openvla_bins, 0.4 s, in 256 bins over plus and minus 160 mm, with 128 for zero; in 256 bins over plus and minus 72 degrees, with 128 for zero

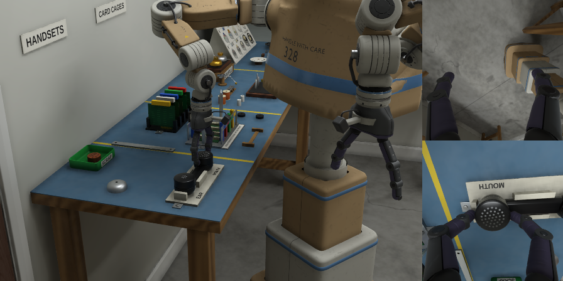R -25 44 1652, 2 92 40, -41 37 -83, 55, tips 0 -36 146, 0 36 146. L 288 68 1053, 2 92 40, -57 -32 76, 126, tips 0 75 146, 0 -74 147. Base. Camera 754, -2 -92 -40

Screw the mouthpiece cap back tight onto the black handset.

128 128 128 128 128 128 131 128 124 128 128 131 128 128 128 128 128 128 128 255 128 128 128 128 128 128 128 128 128
